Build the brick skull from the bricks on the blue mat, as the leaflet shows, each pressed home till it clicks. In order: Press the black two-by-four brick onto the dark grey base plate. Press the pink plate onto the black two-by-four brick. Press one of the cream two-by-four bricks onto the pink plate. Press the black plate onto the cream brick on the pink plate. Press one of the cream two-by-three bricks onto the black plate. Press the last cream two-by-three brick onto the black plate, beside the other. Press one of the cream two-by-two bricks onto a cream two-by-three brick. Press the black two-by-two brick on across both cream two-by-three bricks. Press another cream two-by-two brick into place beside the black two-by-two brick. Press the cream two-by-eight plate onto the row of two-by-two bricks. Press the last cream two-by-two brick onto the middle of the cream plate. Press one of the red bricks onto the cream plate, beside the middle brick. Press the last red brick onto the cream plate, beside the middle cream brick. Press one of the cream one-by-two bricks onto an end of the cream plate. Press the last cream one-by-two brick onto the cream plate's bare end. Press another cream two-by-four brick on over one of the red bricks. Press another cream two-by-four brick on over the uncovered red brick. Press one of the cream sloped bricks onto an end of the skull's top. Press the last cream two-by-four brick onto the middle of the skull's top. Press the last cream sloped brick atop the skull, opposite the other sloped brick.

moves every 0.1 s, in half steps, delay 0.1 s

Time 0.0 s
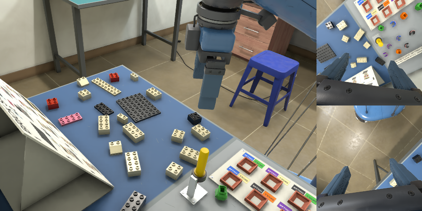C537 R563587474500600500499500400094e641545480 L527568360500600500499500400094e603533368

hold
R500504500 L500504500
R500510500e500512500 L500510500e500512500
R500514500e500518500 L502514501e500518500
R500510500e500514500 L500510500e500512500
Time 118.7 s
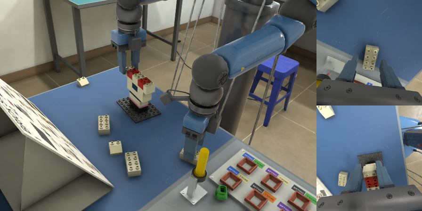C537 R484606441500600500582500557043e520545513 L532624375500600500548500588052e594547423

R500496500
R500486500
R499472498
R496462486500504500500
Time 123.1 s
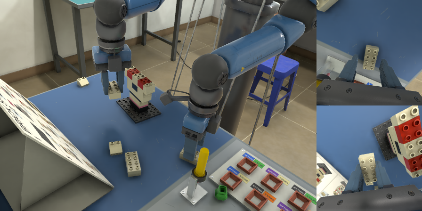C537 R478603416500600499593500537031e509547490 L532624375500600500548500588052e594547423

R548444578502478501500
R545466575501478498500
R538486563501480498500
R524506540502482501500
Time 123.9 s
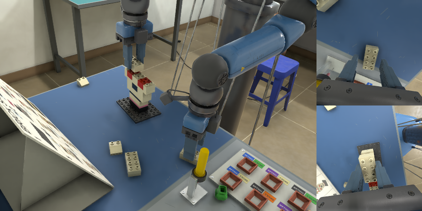C537 R489597435500600500582500557031e517546509 L532624375500600500548500588052e594547423

hold
hold
hold
R500510500
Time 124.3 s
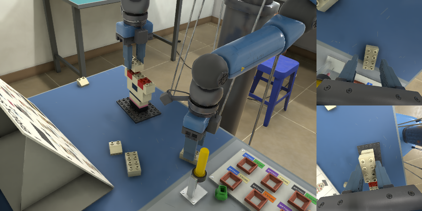C537 R489597435500600500582500557031e517546509 L532624375500600500548500588052e594547423

R502518499
R502514501
R500510500
R500512500
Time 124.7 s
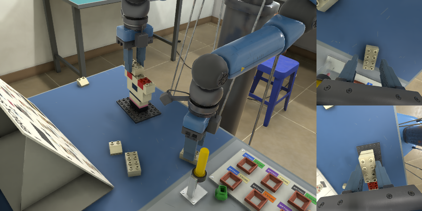C537 R489600435500600500582500557031e517546510 L532624375500600500548500588052e594547423

R500516500
R500524500
R500530500
R500526500501500498500
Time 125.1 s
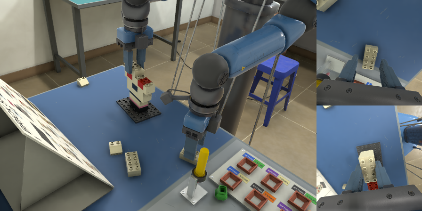C537 R489601435499600500582501557031e517546509 L533624375500600500548500588052e594547423

hold
hold
R500514500501500498510 L500510500
R500504500501500498511 L501520502500498500490
R500502500 L502526501
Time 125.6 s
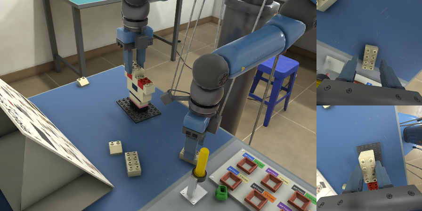C537 R489601435500600500582500557031e517546510 L533626376500600500548500588052e594547423

R500500500500500500500 L500526500
L500522500
L501514502
L500506500
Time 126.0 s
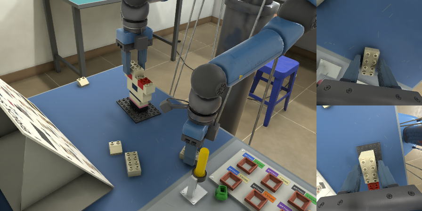C537 R489601435500600500582500557042e517546510 L533631376500600500548500588042e593547423

L500502500
hold
L500500500500500500460
L500500500500500500460
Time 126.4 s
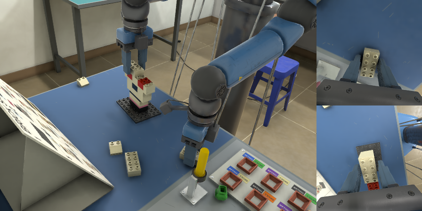C537 R489601435500600500582500557042e517546510 L533631376500600500548500588042e593547423

L502500501500500500460
hold
hold
hold
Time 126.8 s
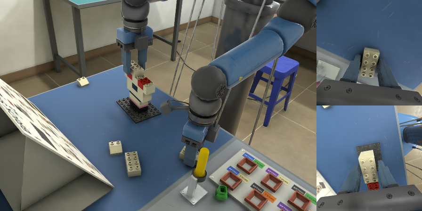C537 R489601435500600500582500557042e517546510 L533631376500600500548500588042e593547423

hold
L500500500500500500465
hold
hold
R500496500 L500498500
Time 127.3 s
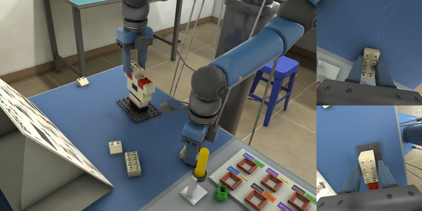C537 R489601435500600500582500557042e517546510 L533631376500600500548500588031e593547423

R500484500 L500486500
R497472503 L499470502
R486472519500498500500 L496452505
R472482540500496500510 L490440512
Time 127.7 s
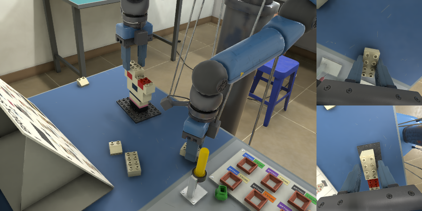C537 R488597436500600500582500558042e518546510 L533625376500600500548501588031e594547424

R452504557500494500500 L479432529501506498500
R433526566500494500500 L465430548501510498500
R424542563502492501500 L456434560502514501500
R417548555502492501500 L450442567502518501500
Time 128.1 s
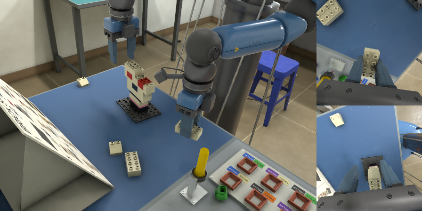C537 R474601449501600500579500562052e525545511 L526610385500600499553501585031e596547423

R414550546499492502500 L447450570502520501500
R410550537499492502500 L445454569502520501500
R409552528501492502500 L444456571502520501500
R409554520501492502500 L443458575500520500500
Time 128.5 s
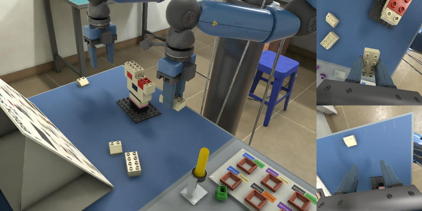C537 R455612457501600499575500566052e522547502 L514600401500600500565500576031e592547419

R421552513501494502500 L441462577500520500500
R438548505501494502500 L443466575502520501500
R460538501501494502500 L450476567502520501500
R480524498500494500500 L459486555502518501500
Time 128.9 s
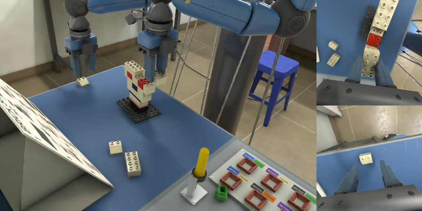C537 R442623459500600500572500570052e512548495 L502592416500600499576501565031e581547417

R494512498 L473500536502516501500
L486510519500514500500
L493508509
hold
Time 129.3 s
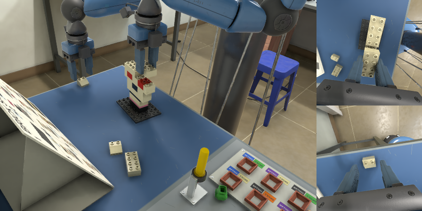C537 R441624459500600500571500571052e510548494 L498593422500600500582500557031e577547418

hold
hold
L502506499
L503512497
L503520497
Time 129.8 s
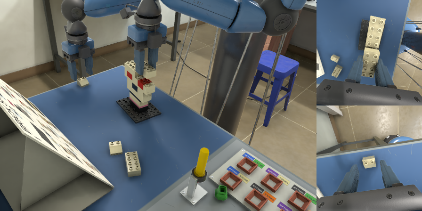C537 R441624459500600500571500571052e510548495 L498595421500600500582500557031e577547418

L500526500
L499522502
L499514502
L499510502
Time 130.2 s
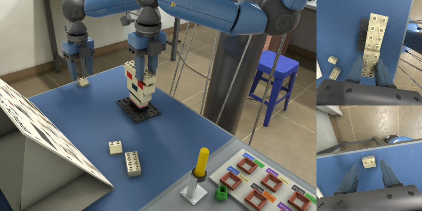C537 R441624459500600500571500571052e510548495 L498599421500600500582500557031e578547418

L499510502
L498512499
L500516500
L500524500
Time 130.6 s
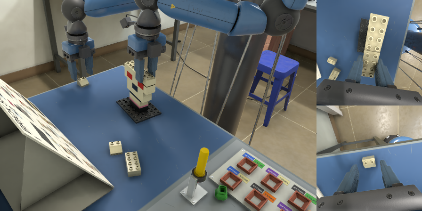C537 R441624459500600500571500571052e510547494 L498601422499600499582501558031e578547418

L500530500
L500526500
hold
hold
R496512499 L500514500502502499510
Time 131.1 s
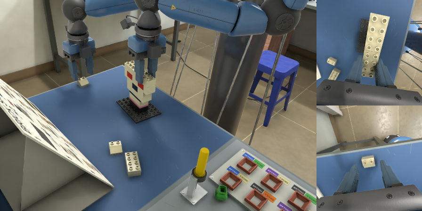C537 R442624459500600500571500571052e510547494 L498601422499600499582501557031e578547418

R496522501500500500490 L500504500502502499511
R496528501 L500502500
R500528500 L502502501500500500500
R502522501
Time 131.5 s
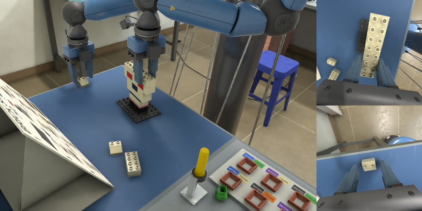C537 R441629459500600500571500571042e509548494 L498601422500600500582500557042e578547418

R502514501499500502460
R500508500499500502460
R500504500500500500469
hold
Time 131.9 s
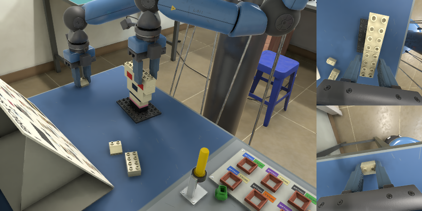C537 R441631459499600500571501571031e509547494 L498601422500600500582500557042e578547418

R502502501 L498498499
R502496501 L498486499
R502488501 L499472498
R500478500 L499458489500504500500
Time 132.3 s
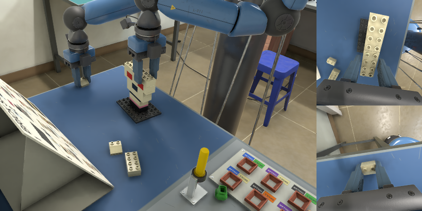C537 R441631459500600500571500571031e509548494 L498599421500600500582500557042e578547418

R502470499500502500500 L499456475500508500510
R507464496500516500500 L495478446500510500500
R512460493500534500500 L494508421500512500500
R517460490501550498500 L492530410500514500500
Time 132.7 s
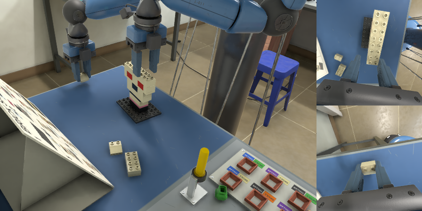C537 R442623459499600500579501561031e512548495 L497594410500600500586500551050e576547417

R522460490501560498500 L492538410500514500500
R526462489500564500500 L491544414498514499500
R529464487500566500500 L493548417498514499500
R529466487500566500500 L492550419498514499500
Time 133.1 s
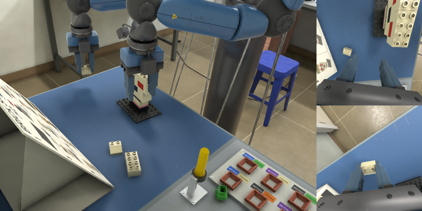C537 R447615456499600500597501524031e516547498 L496602394500600501590499543052e572546413

R529468485501566498500 L492552419499514502500
R529468485499566498500 L492556421499514502500
R531468486498566499500 L492558425498514499500
R534470485500566500500 L493552438498514499500
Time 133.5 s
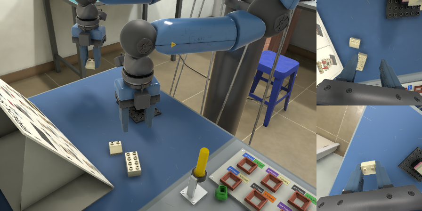C537 R454608453500600500597500474031e519547501 L494614376500600501594500533052e565544408

R532472484500566500500 L495546453499514502500
R534472485501566498500 L498536472499512502500
R535472485499566498500 L499524487498508499500
R535472485498566499500 L499512496498504499500
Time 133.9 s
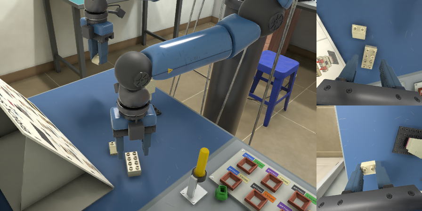C537 R461601450500600500573500431031e521547504 L493623367500600501597500524052e561543403

R534474483500566500500
R536476483500566500500
R536478483500568500500
R537478481498568499500
